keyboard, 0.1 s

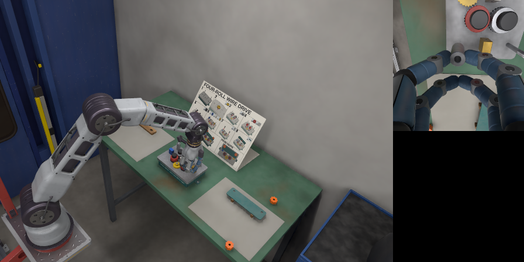R 65 1034 953, -1 100 0, 65 0 76, 13, tips 18 -15 147, 18 14 147, -18 5 143, -18 -6 143. Base. Camera 1156, 6 65 76, 100 -9 0

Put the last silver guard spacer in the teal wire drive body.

> d7 r4 w10 q8 x13
